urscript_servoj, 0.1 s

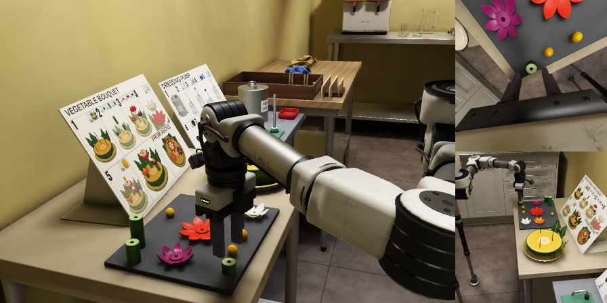R joints -93 92 81 125 83 96 157, 577 197 73, 0 -1 -100, -17 -99 1, 42. Torso joints 572. Base. Camera 255 797 494, 44 -83 -34, -89 -46 -2
servoj([-1.6221, 1.6068, 1.4065, 2.1791, 1.4421, 1.6763, 2.7450])
rq_move(157)
set_torso([0.572])
set_base([0.000, 0.000, 0.0000])

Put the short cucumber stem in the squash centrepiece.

servoj([-1.6214, 1.5735, 1.4702, 2.1904, 1.5045, 1.6428, 2.7405])
set_base([0.000, 0.000, 0.0001])
